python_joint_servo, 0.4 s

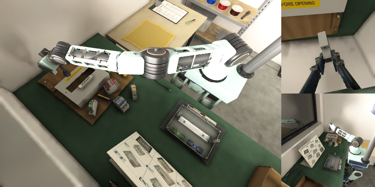R joints 27 81 -66 44 57 31 12, 568 -699 156, 23 -73 -64, 95 30 0, 21. Torso joints 411. Base. Camera 606 -60 755, -36 -23 -91, -63 77 6
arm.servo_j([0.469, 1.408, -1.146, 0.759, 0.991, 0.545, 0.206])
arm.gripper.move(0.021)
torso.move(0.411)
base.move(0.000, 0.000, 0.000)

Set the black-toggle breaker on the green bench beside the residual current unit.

arm.servo_j([0.406, 1.169, -1.057, 0.960, 1.059, 0.705, 0.020])
arm.gripper.move(0.000)
torso.move(0.409)
